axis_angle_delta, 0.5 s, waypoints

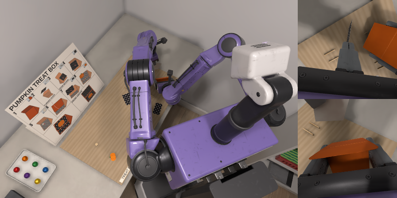R 501 -52 70, 77 -19 -61, -20 -98 6, 77. L 594 -28 123, 0 -24 -97, -100 0 0, 0. Base. Camera -41 332 1074, 40 -24 -88, -37 -92 8

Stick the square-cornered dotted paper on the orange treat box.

right position: 0.3 1.5 0.9; rotation: 0.08 0.06 0.99 13.8; gripper: 7.1
left position: -0.1 2.6 1.6; rotation: -0.74 0.33 0.59 14.7
base: 0.0 0.0 0.0
